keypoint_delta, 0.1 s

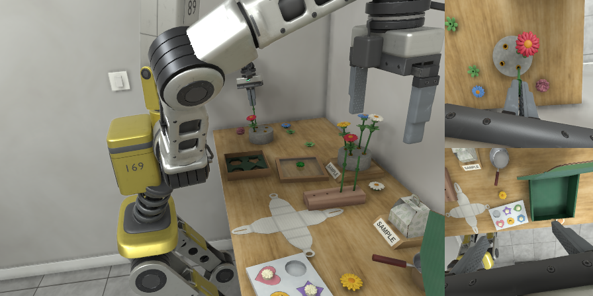R 210 175 426, 0 100 0, 21 0 -98, 110. L 99 452 1406, 8 98 -16, -96 12 25, 4. Base. Camera 1418, -4 43 90, 100 9 0

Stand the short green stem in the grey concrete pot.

R500500500 L501507499503499498495501500 B500500500
